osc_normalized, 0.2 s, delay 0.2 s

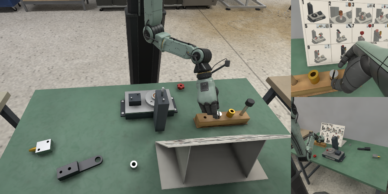R 585 230 81, 26 45 -86, 87 -50 0, 24, tips 19 26 149, 20 86 150, 8 52 90, -13 49 80. Base. Camera 993 -177 677, -67 12 -73, 15 99 2

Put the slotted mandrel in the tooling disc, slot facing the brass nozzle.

[0.005, 0.010, -0.020, -0.002, 0.004, 0.001, 0.59, 0.000, 0.000, 0.000, 0.000, 0.000, 0.000, 0.000, 0.000, 0.000, 0.000, 0.000, 0.000, 0.000, 0.000, 0.000]
